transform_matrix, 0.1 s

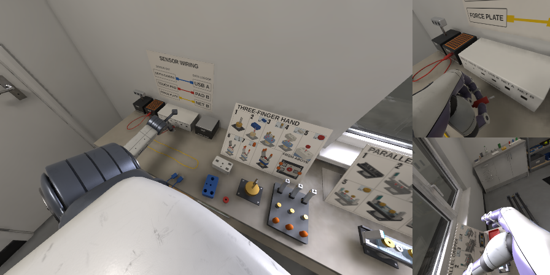R 430 -341 553, 86 -6 -50, -12 -99 -9, 96, tips 15 -12 123, 21 106 124, 4 106 125, -13 107 122, -28 104 102. L 434 574 59, 39 -12 -91, -30 -96 0, 0, tips 18 -36 106, 19 -56 108, 7 -44 63, -10 -41 57, -21 -41 52. Base. Head 39 51. Camera 109 48 685, 49 40 -77, 63 -78 0
right matrix: 0.489 -0.118 0.864 0.430 -0.140 -0.989 -0.056 -0.341 0.861 -0.094 -0.500 0.553; gripper: 0.096; thumb: 0.015 -0.012 0.123; index: 0.021 0.106 0.124; middle: 0.004 0.106 0.125; ring: -0.013 0.107 0.122; little: -0.028 0.104 0.102
left matrix: 0.871 -0.297 0.391 0.434 -0.269 -0.955 -0.125 0.574 0.411 0.003 -0.912 0.059; gripper: 0.000; thumb: 0.018 -0.036 0.106; index: 0.019 -0.056 0.108; middle: 0.007 -0.044 0.063; ring: -0.010 -0.041 0.057; little: -0.021 -0.041 0.052
base: 0.000 0.000 0.000
head: 0.677 0.885

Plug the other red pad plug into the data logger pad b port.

right matrix: 0.489 -0.118 0.864 0.430 -0.140 -0.989 -0.056 -0.340 0.861 -0.094 -0.500 0.552
left matrix: 0.908 -0.118 0.402 0.421 -0.108 -0.993 -0.046 0.605 0.404 -0.002 -0.915 0.062; thumb: 0.020 -0.054 0.095; index: 0.023 -0.038 0.096; middle: 0.007 -0.045 0.063; ring: -0.010 -0.042 0.057; little: -0.021 -0.042 0.050
